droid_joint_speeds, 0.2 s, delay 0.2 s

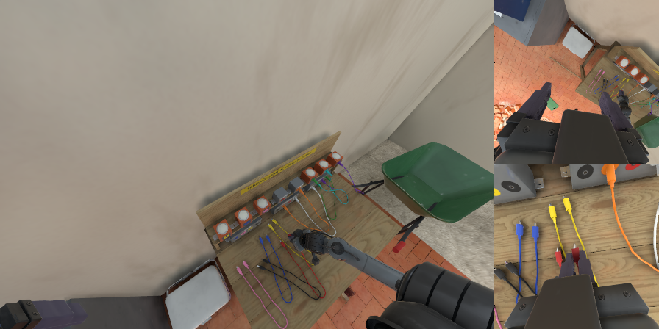R joints -40 33 -1 109 -16 -41 42, 267 -362 59, 39 -2 -92, -1 -100 1, 12. L joints 162 43 -120 129 -77 53 -169, 321 210 652, 0 0 -100, 38 -92 0, 94. Torso joints 628. Base. Camera 221 -44 955, 50 -36 -79, -58 -81 0

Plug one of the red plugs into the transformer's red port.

[0.29, 0.17, 0.30, -0.21, -0.50, -0.05, 0.25, 1.00, 0.00, 0.00, 0.00, 0.00, 0.00, 0.00, 0.00, 0.00, 0.000, 0.000, 0.000, 0.00]
